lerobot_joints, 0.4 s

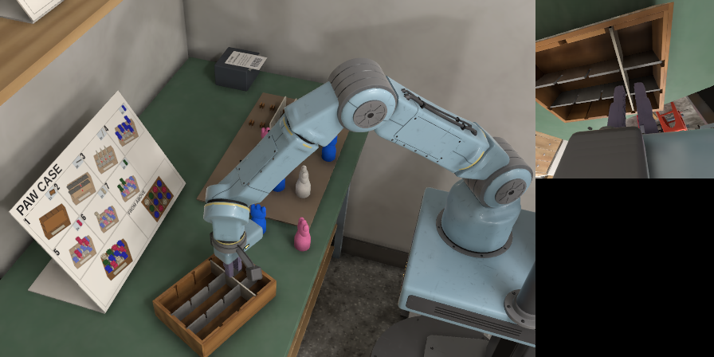R joints -35 47 -6 95 -5 45 39, 532 291 879, 0 0 -100, -40 -92 0, 13. Torso joints 542. Base. Camera 202 998 1866, 24 -69 -68, -94 -34 1
{"j1.pos": -35.3, "j2.pos": 47.2, "j3.pos": -5.5, "j4.pos": 94.7, "j5.pos": -5.1, "j6.pos": 44.6, "j7.pos": 38.5, "grip.pos": 18, "t1.pos": 541.7, "forward.pos": 0.0, "left.pos": 0.0, "turn_left.pos": 0.0}

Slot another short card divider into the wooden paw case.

{"j1.pos": -30.3, "j2.pos": 40.2, "j3.pos": -7.7, "j4.pos": 99.5, "j5.pos": -4.8, "j6.pos": 47.3, "j7.pos": 37.1, "grip.pos": 18, "t1.pos": 541.6, "forward.pos": 0.0, "left.pos": 0.2, "turn_left.pos": 0.0}
